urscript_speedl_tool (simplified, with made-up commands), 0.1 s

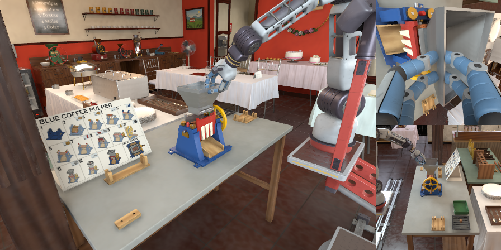R 97 223 941, -45 78 44, -54 -63 56, 0, tips 18 -6 145, 18 8 147, -18 7 147, -18 -7 145. Base. Camera 550, -1 38 92, 100 3 0

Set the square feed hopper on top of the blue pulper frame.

speedl(in_tool([0.000, 0.000, 0.000, -0.05, -0.03, -0.04]), a=5)
rq_move(255)
set_thumb([0.000, 0.000, 0.000])
set_index([0.000, 0.000, 0.000])
set_middle([0.000, 0.000, 0.000])
set_ring([0.000, 0.000, 0.000])
set_base([0.000, 0.000, 0.00])
